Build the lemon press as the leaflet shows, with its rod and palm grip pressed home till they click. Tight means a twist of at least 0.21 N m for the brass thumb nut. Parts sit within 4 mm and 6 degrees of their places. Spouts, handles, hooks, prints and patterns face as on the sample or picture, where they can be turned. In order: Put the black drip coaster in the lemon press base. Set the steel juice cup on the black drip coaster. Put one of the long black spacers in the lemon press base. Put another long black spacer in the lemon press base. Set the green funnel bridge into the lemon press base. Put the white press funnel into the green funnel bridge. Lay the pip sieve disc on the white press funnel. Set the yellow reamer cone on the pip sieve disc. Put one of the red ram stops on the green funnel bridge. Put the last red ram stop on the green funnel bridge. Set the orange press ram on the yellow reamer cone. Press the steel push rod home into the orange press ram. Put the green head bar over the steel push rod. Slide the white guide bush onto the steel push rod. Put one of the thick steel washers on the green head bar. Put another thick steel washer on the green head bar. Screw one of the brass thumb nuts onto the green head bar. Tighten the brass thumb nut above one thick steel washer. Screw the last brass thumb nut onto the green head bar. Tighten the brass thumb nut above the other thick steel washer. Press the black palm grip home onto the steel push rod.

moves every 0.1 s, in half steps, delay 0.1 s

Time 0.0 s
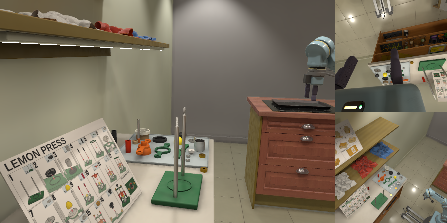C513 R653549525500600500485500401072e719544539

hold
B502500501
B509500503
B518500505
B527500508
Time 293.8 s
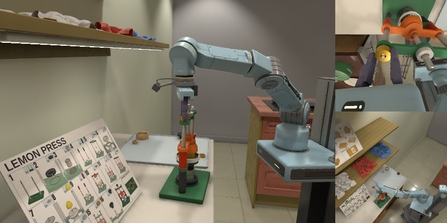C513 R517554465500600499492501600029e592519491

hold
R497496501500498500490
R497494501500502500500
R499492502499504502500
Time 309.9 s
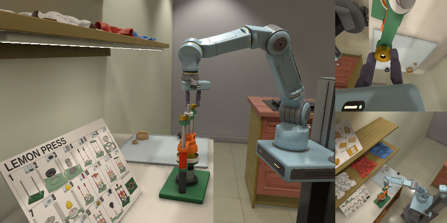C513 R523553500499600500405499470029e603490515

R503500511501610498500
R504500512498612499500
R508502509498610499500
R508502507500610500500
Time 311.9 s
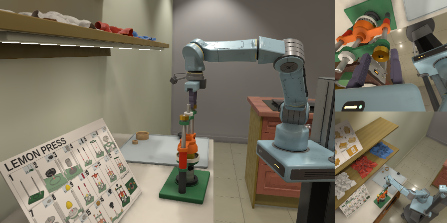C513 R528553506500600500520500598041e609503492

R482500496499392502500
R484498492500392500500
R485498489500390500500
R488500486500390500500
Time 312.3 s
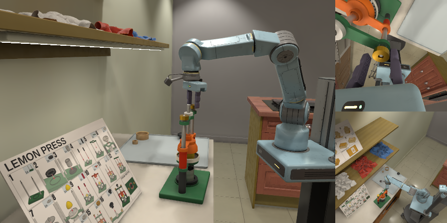C513 R524553505499600500443499582041e606496502

R492500485500392500500
R495500482500392500500
R497498482499392502500
R501498484501392503500
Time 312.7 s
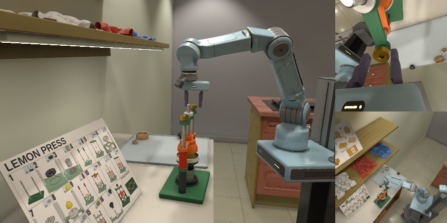C513 R522553502500600500401500512041e603493510

R506500483502390501500e498490518
R510502482500390500500
R513500485500392500500
R515498492502392501500
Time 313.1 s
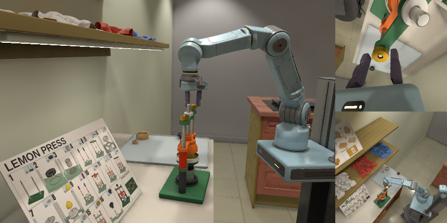C513 R523553498499600500424499435041e603490515

R517500493502392501500
R518502495500392500500
R519500500500392500500
R518500504500394500500
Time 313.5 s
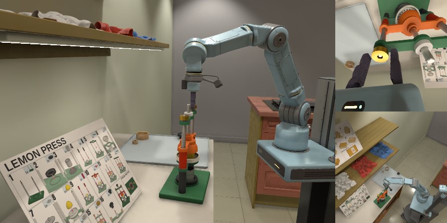C513 R527553496499600500498500400041e603486522

R517500506499392502500
R515500511499390502500
R512498514502392501500e505490525
R508500515502394501500e501492521
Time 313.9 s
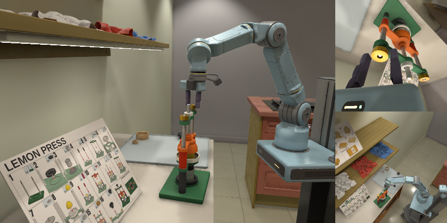C513 R531553498499600499572500430041e604483529

R506500515500396500500e500492525
R503498518500398500500
R500500519500396500500
R496502518500398500500
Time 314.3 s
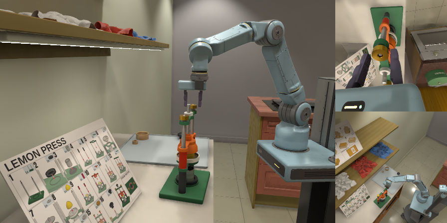C513 R532553501500600500600500503041e604481534

R492500516499400502500
R492500512499414502500
R493500508500436500500
R494500504500460500500
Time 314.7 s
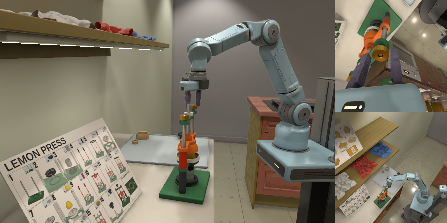C513 R531553504499600500572501569041e602481540

hold
hold
R501500498500500500483
R496500499
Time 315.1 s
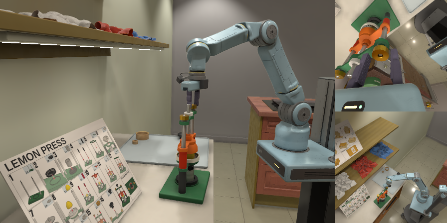C513 R530553505499600499559501581041e601482541

R492500498
hold
R497500503500504500500
R499500502500522500500
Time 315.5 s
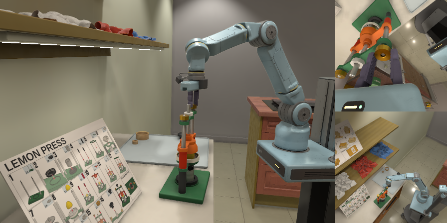C513 R529553504499600499558501581029e600482540

R502500501500544500494
R503500497500572500500
R504500495501596498500
R502500492501606498500
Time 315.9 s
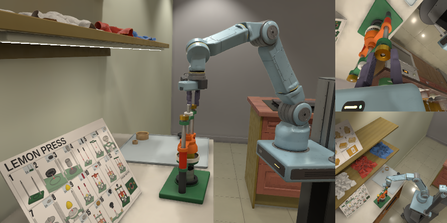C513 R530553503500600499580501559029e601482539

R501502492500608500500
R498502493502606501500e510504470
R496502492501606498500
R494502494501606498500
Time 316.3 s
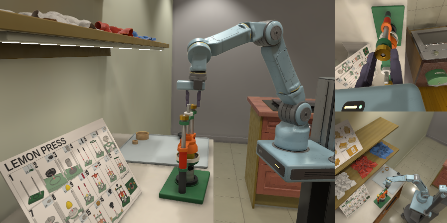C513 R530553500499600499599501484029e604482533

R491502495501610498500
R489502496501612498500
R488502498499612497500
R487502500499610497500
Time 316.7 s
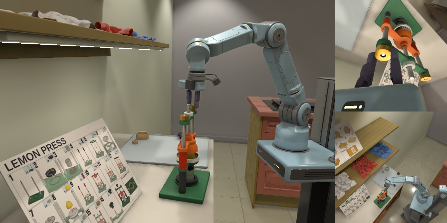C513 R529553498499600499556500417029e604484527

R487502502499610497500e499514466
R485502506499614497500
R485502508501612498500
R486502510500612500500
